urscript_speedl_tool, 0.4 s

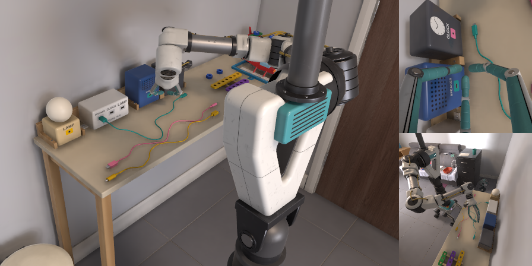R -65 756 1308, -6 73 68, 6 68 -73, 15, tips 0 -14 200, 12 7 199, -12 7 199. Base. Camera 831, 5 58 81, 100 -8 0

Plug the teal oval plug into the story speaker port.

speedl(in_tool([0.083, -0.040, 0.108, 0.15, 0.44, 0.45]), a=5)
rq_move(234)
set_thumb([0.000, 0.000, 0.000])
set_index([0.000, 0.000, 0.000])
set_middle([0.000, 0.000, 0.000])
set_base([0.000, 0.000, 0.000])
